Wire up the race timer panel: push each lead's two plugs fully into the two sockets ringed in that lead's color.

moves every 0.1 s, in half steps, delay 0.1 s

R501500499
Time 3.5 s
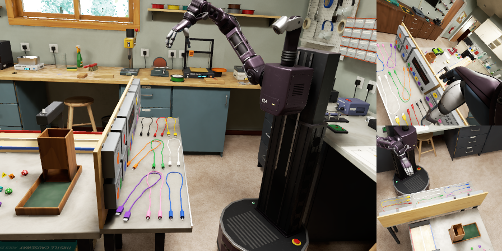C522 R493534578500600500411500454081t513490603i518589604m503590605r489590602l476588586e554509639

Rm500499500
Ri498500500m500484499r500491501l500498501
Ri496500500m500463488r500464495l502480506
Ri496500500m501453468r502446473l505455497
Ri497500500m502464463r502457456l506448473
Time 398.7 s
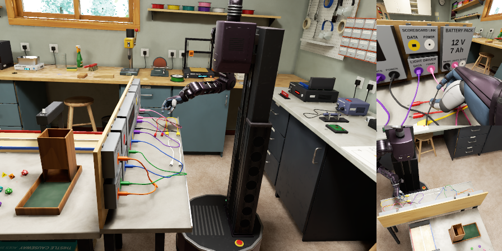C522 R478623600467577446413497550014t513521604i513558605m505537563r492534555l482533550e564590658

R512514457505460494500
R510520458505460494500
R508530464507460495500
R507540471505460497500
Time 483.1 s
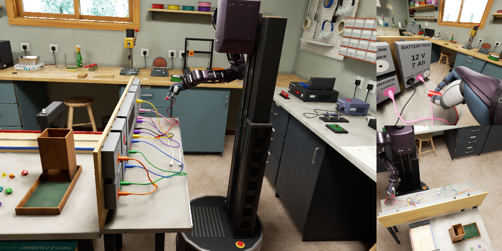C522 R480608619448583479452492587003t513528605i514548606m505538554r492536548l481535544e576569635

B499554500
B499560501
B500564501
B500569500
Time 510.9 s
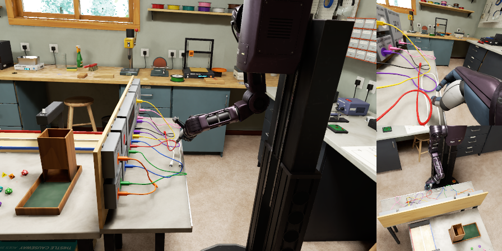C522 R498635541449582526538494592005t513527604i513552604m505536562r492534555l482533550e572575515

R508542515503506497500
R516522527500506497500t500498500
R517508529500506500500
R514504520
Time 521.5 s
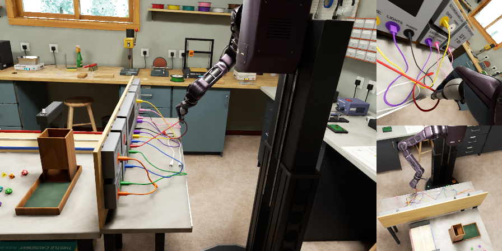C522 R499623573506600505432501573000t515534606i514541605m505537558r492534551l482534546e559538581

R501498547501492499500e491470516
R501500547503492500500e494474513
R500498548503492500500
R502498549501492499500i501495498
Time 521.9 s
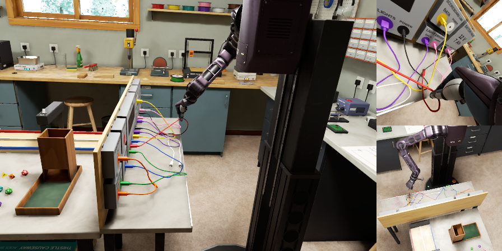C522 R498623581506600506428500569000t519534606i514540605m505537558r492534552l482533547e557532584

R502498549501492499500
R504498544504494498500m500500501
R505498539504496498500
R507498531
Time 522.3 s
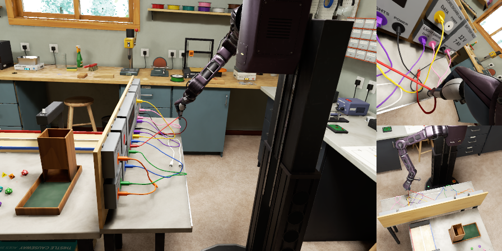C522 R497622588507600507424501565000t527534606i515537603m505537559r492534552l482533547e556529586

hold
hold
hold
hold
R507492501499502501500t486510498i500499500
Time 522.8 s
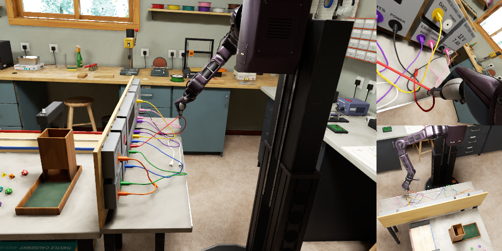C522 R497622590507599507424501565000t527535605i515536603m505537559r492534552l482533547e556528586

R506484490495504506500i500498499m500500499
R504472471491506510500t487511497r500500499
R503464457487510515500l500501499
R500456446481512518500
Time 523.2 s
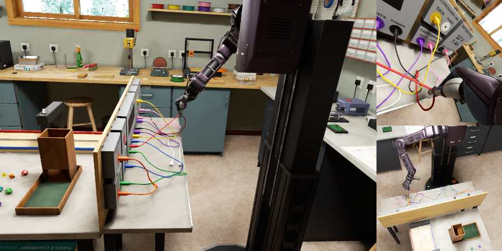C522 R498620587504600504426500567000t525538605i515538604m505537558r492534552l482533547e556526587

R495452445480512520500m500500499
R493448451480514522500
R494446462479518527500e494456510
R494446468479520530500e506462508
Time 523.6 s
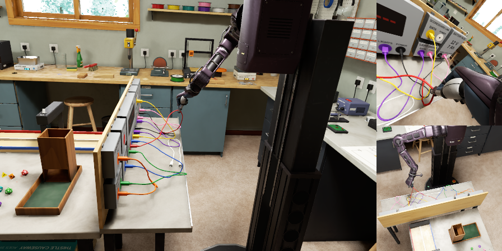C522 R497610577490599491432499573000t523540604i515539604m505537557r492534551l482534546e557519589

R494446468476520530500e543486500
R494446471479518530500e586518488
R494444473479520530500e608538475
R495444472479520530500e610552461
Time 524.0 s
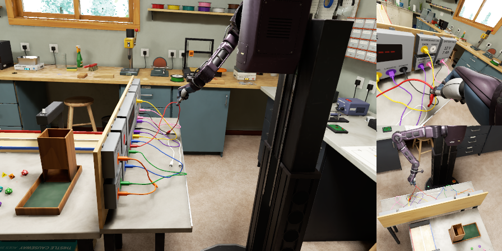C522 R495601571471594480441499581000t523540604i515539604m505537557r492534551l482534546e564516589

R494446468479518530500e599560452
R492452461482516529500e583566445
R492462455486514528500e566568441
R493470448489512525500
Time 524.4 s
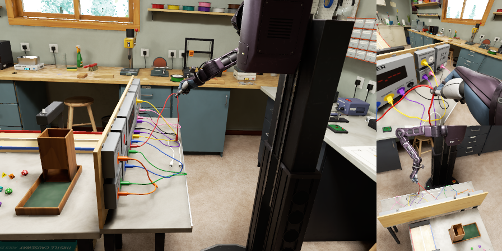C522 R493588564448581473454500589000t523541604i515539604m505537557r492534551l482534546e583527581

R494478444489510522500
R494480441490510520500
R492480442491510519500
R494480441491510522500e517554445
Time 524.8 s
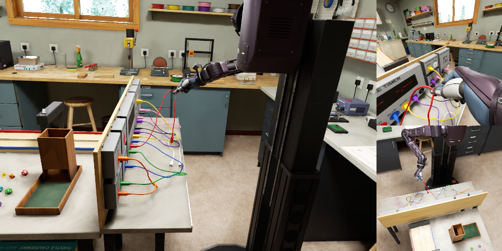C522 R492583554434569472461500592000t523541604i515539604m505537557r492534551l482534546e591539569

R494482444491508519500e515550444
R494486455494506516500e511538451
R495488466495504512500
R497494479496502507500
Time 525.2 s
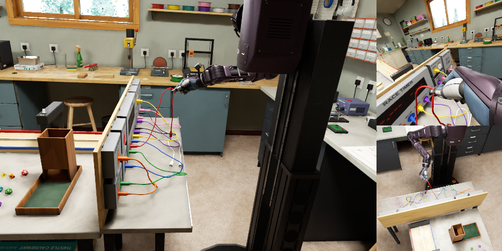C522 R491579544424559473467500594000t523541604i515539604m505537557r492534551l482534546e594550558

R498498490
R498500496
hold
hold
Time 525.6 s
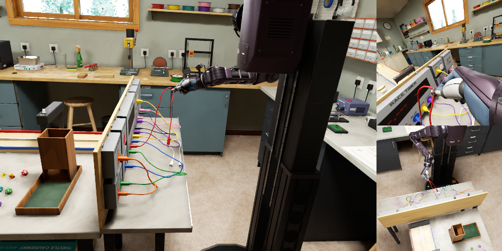C522 R490578541422556473468501595000t523541604i515539604m505537557r492534551l482534546e595551555

hold
hold
hold
hold
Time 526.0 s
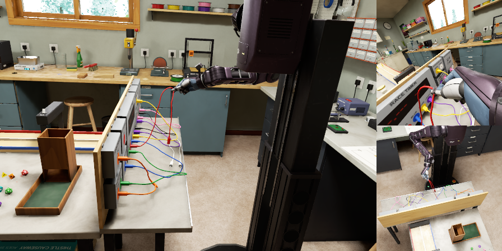C522 R490578541422556473468501595000t523541604i515539604m505537557r492534551l482534546e595551555

hold
hold
hold
hold
